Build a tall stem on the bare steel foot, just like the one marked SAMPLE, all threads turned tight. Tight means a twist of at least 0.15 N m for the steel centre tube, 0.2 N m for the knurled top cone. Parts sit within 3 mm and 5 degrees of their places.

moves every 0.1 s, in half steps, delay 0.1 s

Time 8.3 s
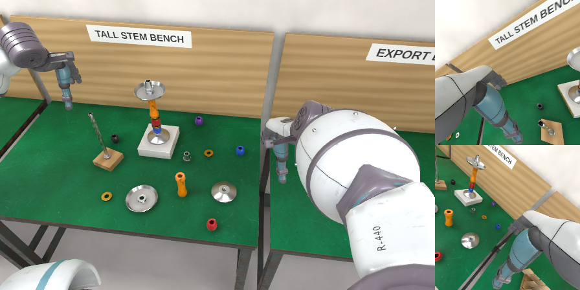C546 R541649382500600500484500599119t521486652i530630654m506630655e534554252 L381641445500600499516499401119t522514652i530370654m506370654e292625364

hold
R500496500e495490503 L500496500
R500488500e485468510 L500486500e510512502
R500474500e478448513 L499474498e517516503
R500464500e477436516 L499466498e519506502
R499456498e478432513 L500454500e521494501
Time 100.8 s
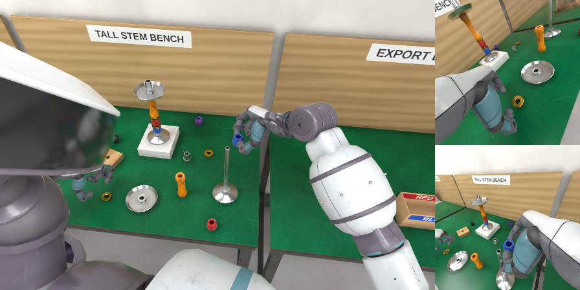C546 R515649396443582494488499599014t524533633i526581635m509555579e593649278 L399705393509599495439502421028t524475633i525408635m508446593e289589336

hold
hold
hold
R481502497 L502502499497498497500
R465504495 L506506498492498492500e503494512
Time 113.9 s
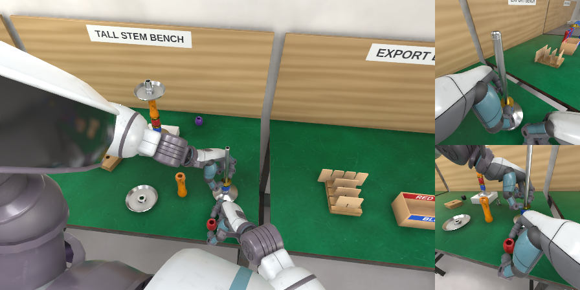C546 R496711361443582508513499599027t524525633i525591635m509554593e572672226 L508696394536590475440501420016t523467633i526418636m509445579e363613402

Rt500505500i501495500 Lt500501500i500499500
Rt500504500i501495500
Ri501495500 Lt500502500i500498500
Ri500495500 Lt500503500i499496500m500501503
Rt499502500i500495500 L498500501t500506500i499493499m500501506
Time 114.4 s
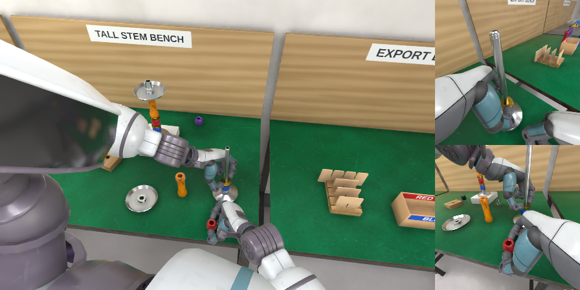C546 R496711361443582508513499599017t525531633i526583635m509554593e572672226 L509697394536590474440501420019t523469634i525416636m509445579e364613402

Rt499503500i500495500 Lt500507501i499492499m500502509
Rt500500499i500499499 Lt501505500m500501509
Rt501501498i501498498m500500498 Lt501502500m500500507
Rt501504498i501496497m500499496 Lm500499505
hold
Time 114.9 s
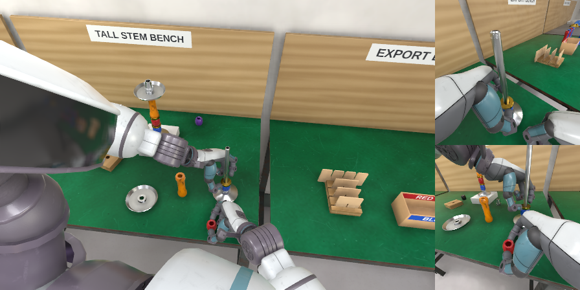C546 R496711361443582508513499599015t525532633i526581635m509554591e572672226 L508697394536590475440501420029t524476634i524408635m509446591e363613402

Rt500505499i501495499m500500496
Ri501494499m500500496 L498500501
Rm500500496 L497500503
Rm500500496 L497500503
Rm500500496 L490494507
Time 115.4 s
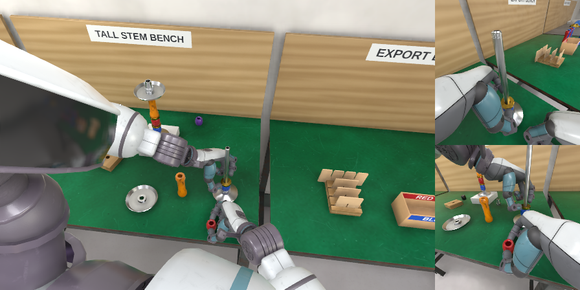C546 R496711361443582508513499599014t525533633i526581635m509553584e572672226 L508697395536590475440501420029t524476634i524408635m509446593e363613402

L477484517
Rm500500497 L463476535500498500500
L448476557500496500500e453456492
Rm500501498 L444488578500492500500e455460491
L454512591500486500500e470484491
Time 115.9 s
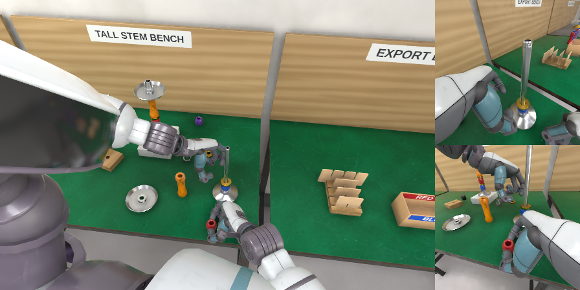C546 R496711361443582508513499599014t525533633i526581635m509554580e572672226 L497692407537590476443502418029t524476634i524408635m509446593e353605400

R500492500 L466532597498484501500e487504495
R503474503m500502499e512492508 L472536601500482500500e496510495
R513454505 L472538601500480500500e501512497
R529436512 L472536597500482500500e504514498
R542426517 L475532585502484499500e506514499
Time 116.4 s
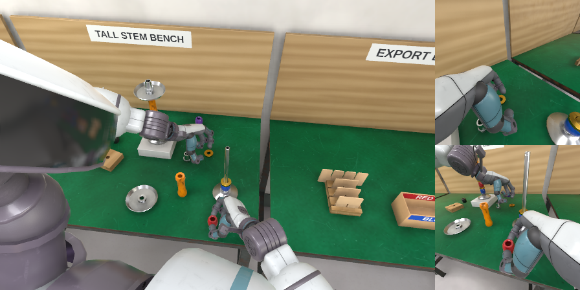C546 R498704362443582508513499599015t525533633i526581635m509556579e575671227 L490700431540590481455500411029t524476634i524408635m509446593e352606399

R553420523 L482522564502486499500
R556416528 L489514540
R552416534 L496508517
R543414540 L498502505503498501500
R533412547
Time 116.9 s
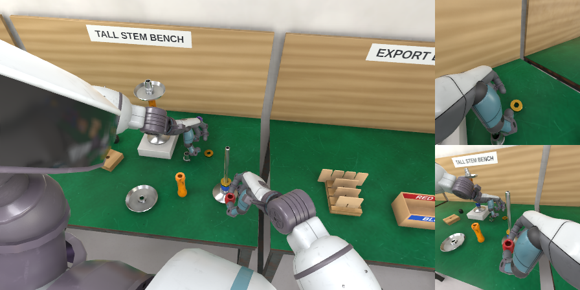C546 R511682370443582508513499599015t525533633i526581635m509556579e586661235 L487705444541590484462501408029t524476634i524408635m509446593e353608399

R525412553 L499500498
R516414558
R512414562
R505418563
R502428556
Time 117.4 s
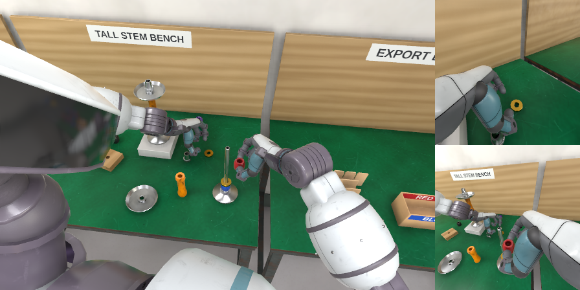C546 R517658385443582508513499599015t525533633i526581635m509556579e591657255 L486705444541590485463501407029t524476634i524408635m509446593e353609399

R498448542
R499468524
R499486509
hold
R500500500
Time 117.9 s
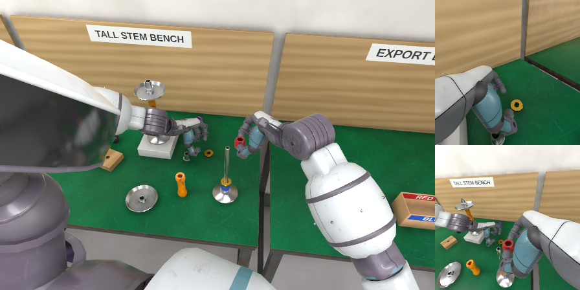C546 R517648393443582508513500599015t525533633i526581635m509556579e591654269 L486705444541590485463501407029t524476634i524408635m509446593e353609399

hold
R494502502 L504504498
R480504504 L513514494
R466504508 L522524491
R461504510 L528530488
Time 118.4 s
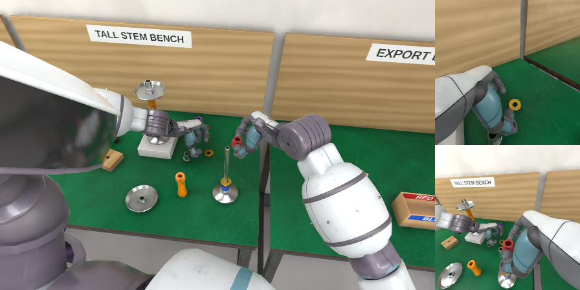C546 R514649393443582508513499599015t525533633i526581635m509556579e590655270 L488707443541590485462501407029t524476634i524408635m509446593e354610399

R466508508 L526530489
R480514504 L517522493
R494516501 L510518493
R499516498 L507514495
R502526499 L504512498
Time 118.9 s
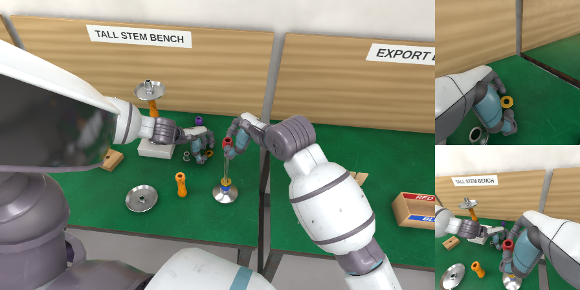C546 R508652395443582508513499599015t525533633i526581635m509556579e587659274 L493713440541590485462501407029t524476634i524408635m509446593e359616399

R500540500
R500556500
R501572502
R501582502 Lt499499500
R500584500
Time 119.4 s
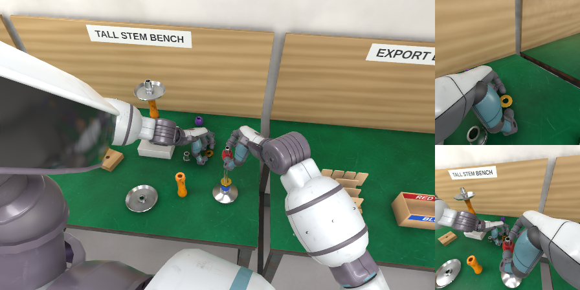C546 R508669395443582508513500599015t525533633i526581636m509556579e583664267 L493714440541590485462501407029t525476633i524408635m509446593e359617399

R501582502
R501582502
R500576500
R500560500
R501542502
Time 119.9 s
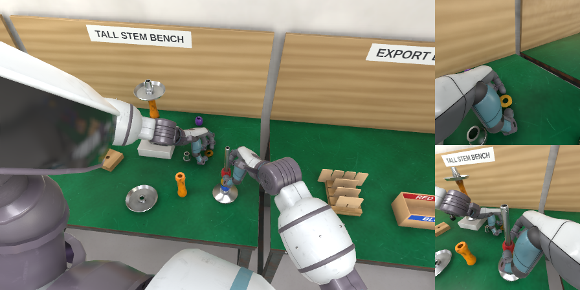C546 R508689395443582508513499599015t525533633i526581636m509556579e579669260 L493714440541590485462501407028t524475633i524408635m509446593e359617399

R503530501
R503518501
hold
R500502500
hold
Lt499500500
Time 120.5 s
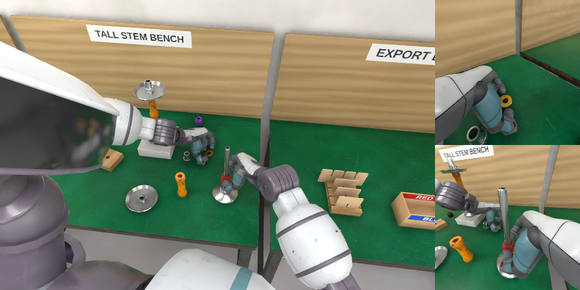C546 R508693395443582508513499599015t525533633i526581636m509556579e578670259 L493714440541590485462501407028t524475633i524408635m509446593e359617399

Rt500502499i500496498 L501502502t499497500i500503500
Rt500501500i500499500 L499496503t500495500i501505500
Rt500499500i500501500 L498492501i501505500
R503500501e507494501 Lt500496500i501505500
R504500500t500499500i500501500 Li501505500e502492504
R506500499t500498500i500501500 Lt500498500i500505500
